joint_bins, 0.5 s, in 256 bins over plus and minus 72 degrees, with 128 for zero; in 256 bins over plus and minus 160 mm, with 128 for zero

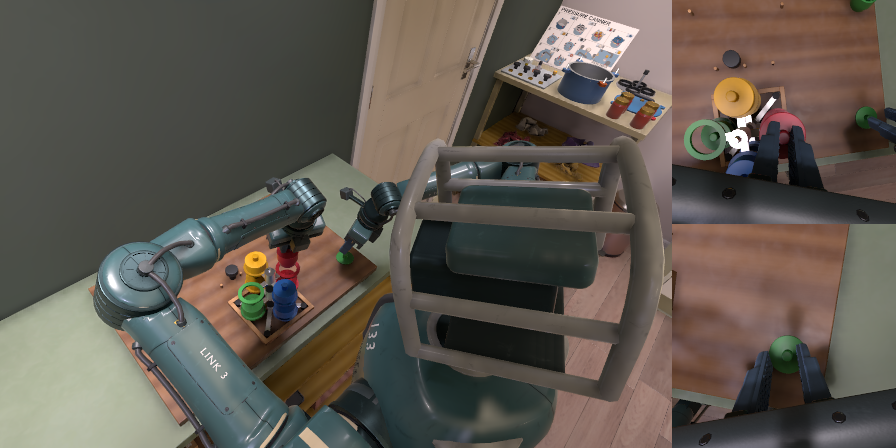R joints 109 68 -124 127 -108 57 44, 416 -250 78, 33 13 -94, 34 -94 -1, 26. L joints 115 9 -103 101 93 -71 -108, 434 -59 201, 33 -11 -94, -35 -94 -1, 11. Torso joints 433. Base. Camera 5 315 849, 44 -55 -71, -71 -70 9

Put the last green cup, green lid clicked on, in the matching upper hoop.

126 128 128 128 126 127 129 61 128 128 128 129 128 128 129 0 128 128 128 128
